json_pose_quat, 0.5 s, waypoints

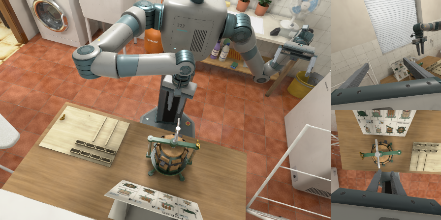R 483 -44 429, 1 1 -100, -29 -96 -1, 34. L 322 433 605, 87 -49 -7, -49 -86 -16, 128. Base. Camera 1039 -125 1148, -60 4 -80, -7 99 11
{"right": {"position": [0.483, -0.044, 0.429], "rotation": [0.006, -0.990, 0.144, -0.005], "gripper": 0.034}, "left": {"position": [0.322, 0.433, 0.605], "rotation": [0.118, 0.691, -0.240, 0.672], "gripper": 0.128}, "base": [0.000, 0.000, 0.000]}

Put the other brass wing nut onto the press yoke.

{"right": {"position": [0.431, -0.245, 0.399], "rotation": [0.002, -0.990, 0.144, 0.000]}, "left": {"rotation": [0.117, 0.691, -0.240, 0.672]}}
